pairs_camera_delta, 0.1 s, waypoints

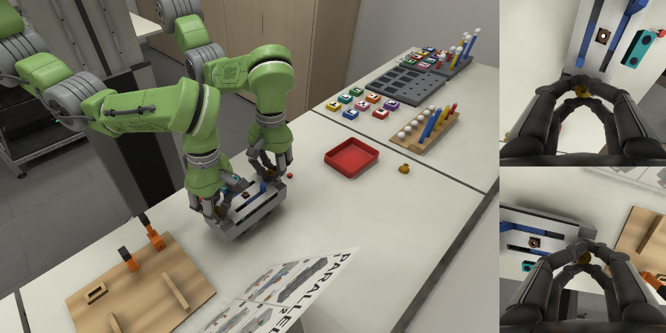R -71 93 602, 6 72 69, -55 60 -58, 0, tips 19 1 143, 18 8 148, -18 3 146, -18 -4 145. L 50 14 674, 5 72 69, -86 -32 40, 0, tips 20 2 145, 18 -7 147, -18 -2 144, -18 4 147. Base. Camera 582, -6 -72 -69

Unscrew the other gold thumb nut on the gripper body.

R: position x=+0 y=+1 z=+0 rotation rx=+0.0 ry=+0.3 rz=+0.4 thumb thumb_x=-1 thumb_y=-14 thumb_z=+3 index index_x=+0 index_y=+4 index_z=-3 middle middle_x=+0 middle_y=+9 middle_z=+0 ring ring_x=+0 ring_y=-8 ring_z=+1 | L: position x=+0 y=+1 z=+0 rotation rx=+0.1 ry=+0.4 rz=+0.4 grip=+1 thumb thumb_x=-1 thumb_y=+10 thumb_z=+2 index index_x=+0 index_y=-6 index_z=-1 middle middle_x=+0 middle_y=-10 middle_z=+2 ring ring_x=+0 ring_y=+8 ring_z=+0 | base forward=+1 left=+0 turn_left=-0.1
